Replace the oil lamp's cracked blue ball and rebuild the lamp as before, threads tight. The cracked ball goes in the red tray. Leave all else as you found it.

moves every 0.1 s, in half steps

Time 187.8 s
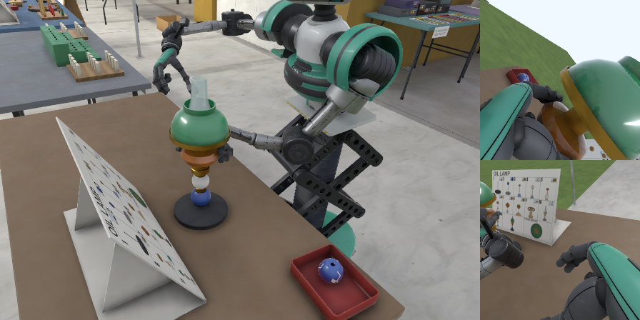C533 R450605519550572452431500428075t515501625i524592626m506591625r490540566l478539560e494576627 L480611423475500403403500525088t516504624i524401626m506400625r490460566l479461559e547629472

Lt499501500i500504500m500505500
Li500504500m500505500
L502500499500502500500i500504500m501500500
Lt500498500i500499500m500501500
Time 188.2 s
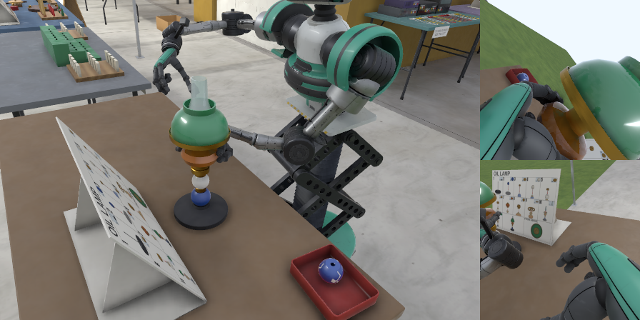C533 R450605519550572452431500428075t515501625i524592626m506591625r490540566l478539560e494576626 L480611423474500403403500526086t515506624i524405626m506404625r490460566l479461559e548630472

L502498499500512500500t500492501i499501500m500503500r500500499e519510481
L504498499500526500500t500486502i499504501m500506500r500500497l500500498e539520459
L509500495500554500500t500484502i499507501m500509500l501500497e584536437
L512502492499578498500r500500497e629542426
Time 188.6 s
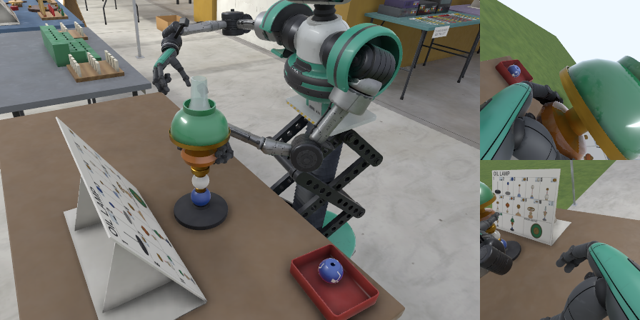C533 R450606519550572452431500428075t515501625i524592626m506591625r490540566l478539560e494576627 L480611423456500410410499544083t516503625i524405626m506404625r490460564l479461558e556634465

L514502487499598498500i500508501m500510500r500500497l501499497e667530407
L513502483499608498500t498485501e684500384
L511500482499610498500m500508500r500500497l500500498e685458361
L508502480499606498500i499505500r500500497l500500498e671410344
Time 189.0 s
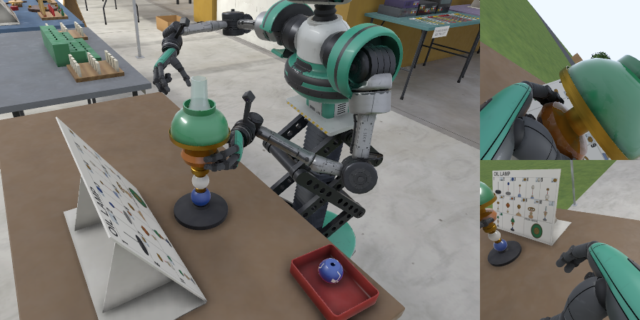C533 R450605519550572452431500428075t515501625i524592626m506591625r490540566l478539560e494576627 L480610422408500462462500592083t517504625i525407626m506406625r490460561l479461555e591634443

L507502478499602498500
L505502477499600498500
L502500480499594498500t495484501m501506500r500499498l500499498
L501500483501582497500e545426464
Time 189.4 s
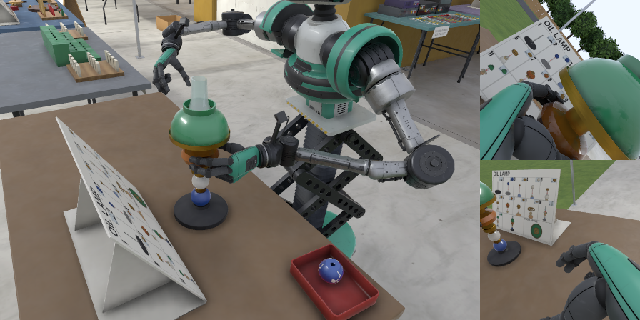C533 R450605519550572452431500428075t515501625i524592626m506591625r490540566l478539560e494576627 L480609423405499531531501595082t517503625i524406625m506405625r490460558l479460553e614606416

L497500486501570497500e519510519
L497504486499566498500i499507501m501509500r499499499l500499499e490562544
L495504485499570498500e454566533
L492506488499576498500e420546500
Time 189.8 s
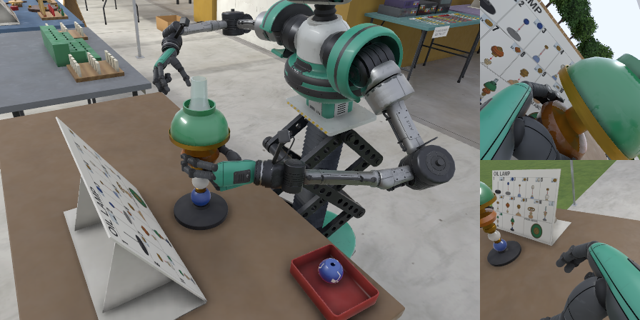C533 R450605519550572452431500428075t515501625i524592626m506591625r490540566l478539560e494576627 L480608422432500573573500568083t516502625i525405625m506404625r490458557l478459551e613613420

L488504489499580498500t495487501r500498499l500499500e394518473
L487504492500582500500e375492456
L485502494498582501500e356478461
L484502497497578499500e344474475
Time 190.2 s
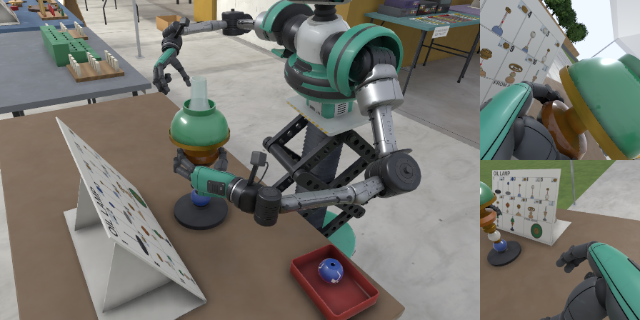C533 R450605518550572452431500428075t515501625i524592626m506591625r490540566l478539560e494576626 L479608422482499598598500518083t517502625i525405625m507404625r490457556l478458551e588613413

L485500499497572499500e341468493
L485500501497568499500e341456506
L488498502497560499500e350442518
L490498501497548499500e371436523
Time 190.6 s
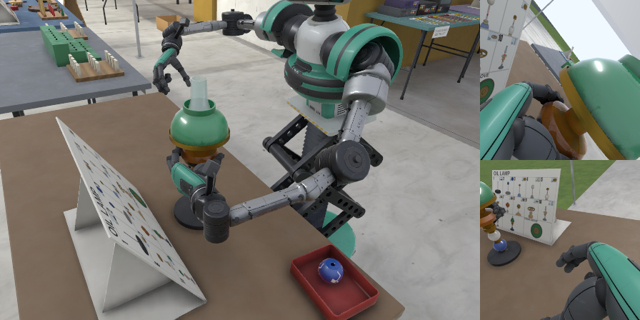C533 R450605519550572452431500428075t515501625i524592626m506591625r490540566l478539560e494576627 L479609422524499597597500476083t516503625i525406626m507405625r490457556l478458551e557605414

L494498502498534501500
L498498501
L500498500500506500500
hold
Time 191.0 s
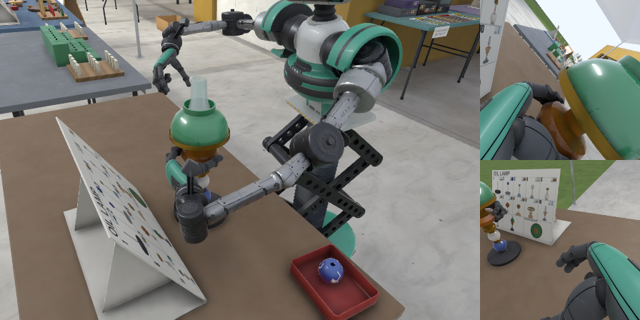C533 R450606519550572452431500428075t515501625i524592626m506591625r490540566l478539560e494576627 L478609422543500590590499457082t515503625i525406626m506405625r490457556l478458551e545598417

hold
Lt499491501i499504500m501505500
Lt500499500i500501500m500501500
Lt500501500i500499500m500499500
L499500498501496502500t500502500i500498500m500499500
L501500491501486502500t500502500i500498500m500498500
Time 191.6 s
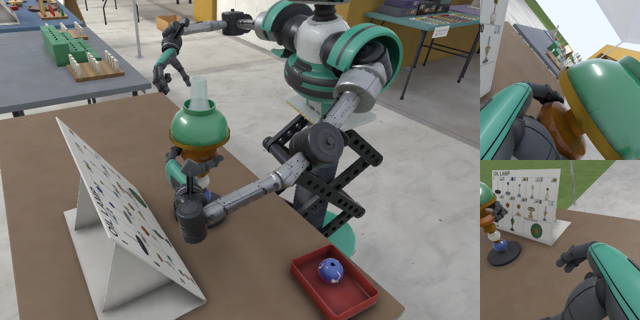C533 R450605519550572452431500428075t515501625i524592626m506591625r490540566l478539560e494576627 L478609422542500591591500458086t515505624i525404625m506403625r490457556l478458551e545598417

L503502484501472502500t500502500i500497500m500497500
L508502480500456500500t500506499i500492500m500491500r500502502l500501502
L515502482500444500500t500505499i499493499r500501504
L522500484501438502500i499495499m500495500r500502507l501502506e654544481
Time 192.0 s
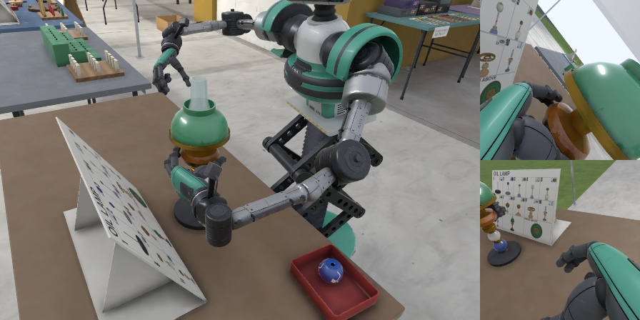C533 R450605518550572452431500428075t515501625i524592626m506591625r490540566l478539560e494576626 L479609418516501599599500484096t515511624i525397625m506396625r490458558l478459552e564607412

L525500487503434501500l501501503e662522487
L529502492503430501500r500500504e666506498
L531504498502428499500r500500502l501501503e656506518
L529502505502426499500r500500502e643518546
